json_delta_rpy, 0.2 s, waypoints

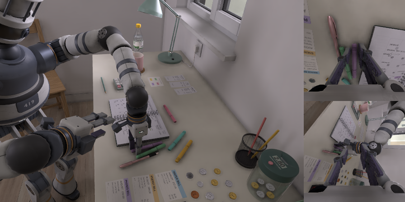R 512 -25 222, -13 88 -45, 10 47 88, 36. L 534 113 18, 0 0 -100, -82 57 0, 22. Camera 847 -333 635, -41 70 -59, 85 53 4

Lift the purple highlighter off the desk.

{"right": {"position": {"x": 0.2, "y": 0.1, "z": -0.1}}, "left": {"position": {"x": -0.1, "y": 0.0, "z": -1.0}, "rotation": {"roll": 0.0, "pitch": 0.0, "yaw": -0.2}, "grip": 0.00}}
